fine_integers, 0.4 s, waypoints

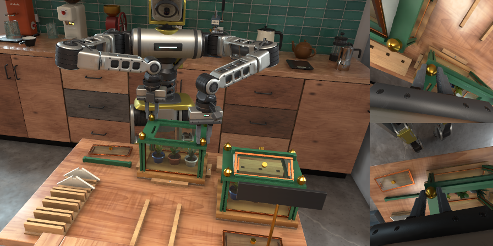R 262 -74 191, 0 0 -100, 19 98 0, 24. L 464 98 191, 1 0 -100, 0 -100 0, 23. Base. Camera 1378 -117 735, -88 14 -46, 14 99 5
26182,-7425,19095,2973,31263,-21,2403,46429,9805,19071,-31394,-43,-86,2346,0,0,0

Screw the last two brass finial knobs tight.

26182,-7444,19139,16227,26897,-23,0,46320,9819,19065,-28296,13582,-35,11,1,8,3
